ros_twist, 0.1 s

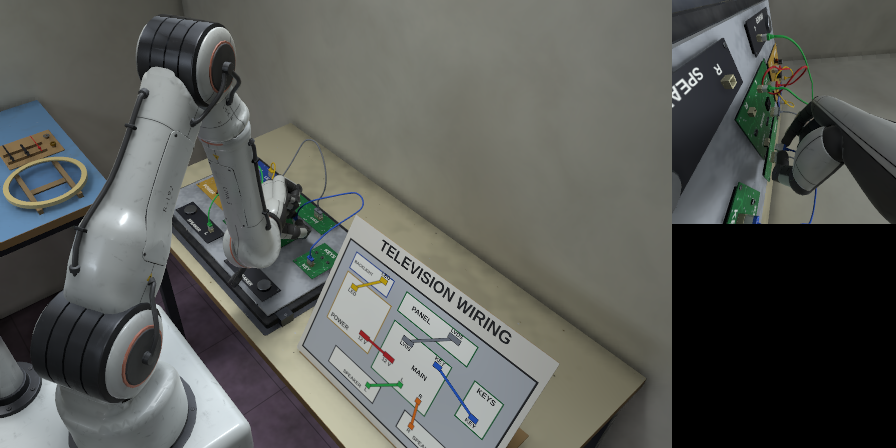R 580 330 69, 78 3 -62, 13 97 20, 2, tips 24 49 155, 26 81 157, 9 64 89, -14 61 80, -32 59 72. Base. Camera 9 -507 967, 47 58 -67, 78 -63 0

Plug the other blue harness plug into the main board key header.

twist: {linear: {x: 0.002, y: 0.025, z: -0.004}, angular: {x: -0.30, y: -0.31, z: 0.34}}
gripper: {position: 0.000}
thumb: {thumb_x: 0.000, thumb_y: 0.000, thumb_z: 0.000}
index: {index_x: 0.000, index_y: 0.000, index_z: 0.000}
middle: {middle_x: 0.000, middle_y: 0.000, middle_z: 0.000}
ring: {ring_x: 0.000, ring_y: 0.000, ring_z: 0.000}
little: {little_x: 0.000, little_y: 0.000, little_z: 0.000}
cmd_vel: {linear: {x: 0.000, y: 0.000}, angular: {z: 0.00}}
